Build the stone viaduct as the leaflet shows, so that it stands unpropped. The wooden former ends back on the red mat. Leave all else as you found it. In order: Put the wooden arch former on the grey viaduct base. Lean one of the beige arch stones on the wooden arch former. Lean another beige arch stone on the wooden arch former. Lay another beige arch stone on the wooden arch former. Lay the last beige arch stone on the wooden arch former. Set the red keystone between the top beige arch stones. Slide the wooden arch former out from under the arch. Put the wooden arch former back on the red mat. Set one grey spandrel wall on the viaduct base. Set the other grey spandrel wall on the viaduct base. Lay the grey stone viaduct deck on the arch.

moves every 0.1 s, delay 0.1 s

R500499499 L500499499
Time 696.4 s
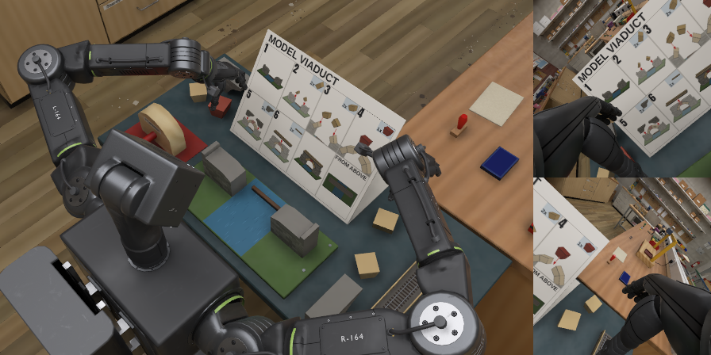C556 R567736407500600500570500572081t513490603i518589604m503590605r489590602l476588586e561693314 L472751478500600500430500428081t513510603i518411604m503410605r489410602l476412586e380712457

hold
Li501500500r500509501l500502501
R499500499 Lm501500500r500536496l502520506
Li502500500m502500500r502553473l505545497
Lr502542457l506550473
Lr502518463l503530461
Ll502509470
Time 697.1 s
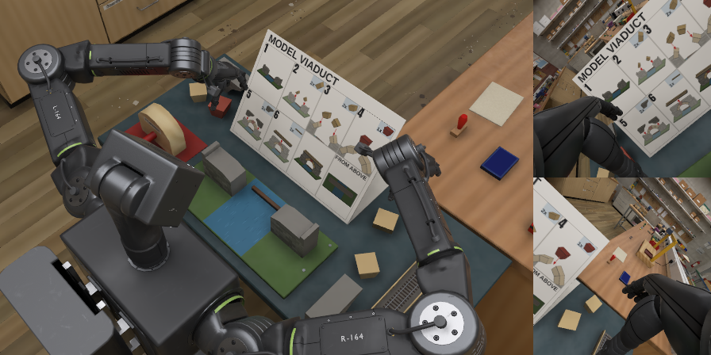C556 R567736407500600500570500572081t513490603i518589604m503590605r489590602l476588586e561693314 L473751478500600500430500428081t513510603i520411604m505410605r491466568l482465572e380712457

Ll500500487
Lr500499496
Lr500500498 B497502506
Lr500500498 B490508521
L497499499 B482515538
